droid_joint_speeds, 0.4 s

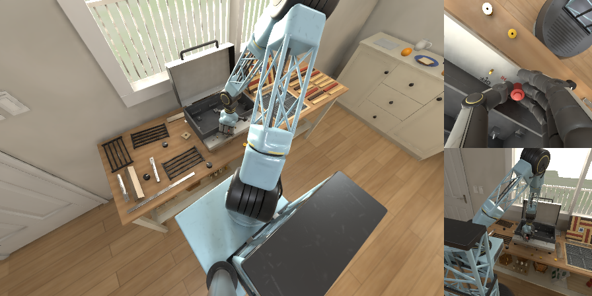R joints 56 38 28 129 -46 24 -111, 479 -255 139, 0 0 -100, -53 85 0, 16, tips 0 -21 176, 30 8 177, 0 18 178, -30 15 178. Torso joints 598. Base. Camera -5 161 954, 42 -32 -85, -60 -80 0

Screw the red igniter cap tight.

[-0.21, -0.06, -0.21, 0.02, 0.24, -0.09, 0.65, 0.99, 0.000, 0.004, -0.001, 0.000, 0.000, 0.000, 0.000, -0.005, 0.000, 0.000, 0.000, 0.000, 0.000, 0.000, 0.000, 0.000]
